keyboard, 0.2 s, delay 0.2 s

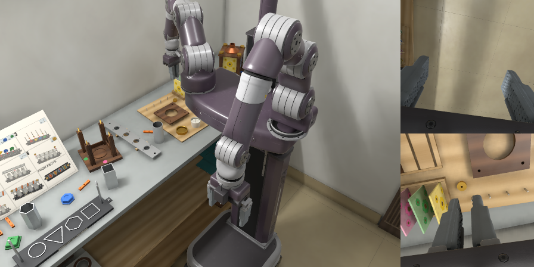R -141 914 1526, 0 100 0, -71 0 -70, 16. L 69 776 584, 0 100 0, 75 0 -66, 94. Base. Camera 1108, -1 65 76, 100 1 0

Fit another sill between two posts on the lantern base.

R> d3 r1 L> d4 r1 w1 B -35 26 -0.1
